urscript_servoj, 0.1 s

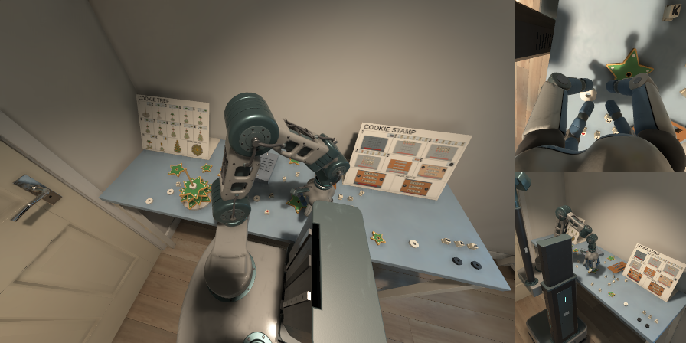R joints 78 77 8 124 0 48 -44, -188 -290 77, 0 0 -100, -37 -93 0, 37, tips 0 -30 157, 27 0 155, 0 26 155, -29 0 156. Torso joints 575. Base. Head -78 50. Camera -44 88 703, 13 -63 -77, -98 -21 0
servoj([1.3665, 1.3445, 0.1317, 2.1655, 0.0056, 0.8410, -0.7649])
rq_move(196)
set_thumb([0.000, -0.030, 0.157])
set_index([0.027, 0.000, 0.155])
set_middle([0.000, 0.026, 0.155])
set_ring([-0.029, 0.000, 0.156])
set_torso([0.575])
set_base([0.000, 0.000, 0.0000])
set_head([-1.3598, 0.8719])

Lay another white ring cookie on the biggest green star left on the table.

servoj([1.3160, 1.2937, 0.1589, 2.1253, 0.0069, 0.8563, -0.5045])
rq_move(197)
set_thumb([0.000, -0.029, 0.156])
set_ring([-0.027, 0.001, 0.156])
set_base([0.000, 0.000, -0.0001])
